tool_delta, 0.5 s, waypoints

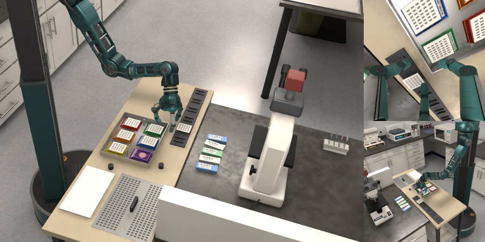R 40 1185 1315, 0 100 0, -24 0 97, 68, tips 0 -42 152, 37 21 153, -36 21 153. Base. Camera 2136, 5 66 75, 100 -8 0

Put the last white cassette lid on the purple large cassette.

R426503502500499500501t500500500i501500500m500500500 B500500500
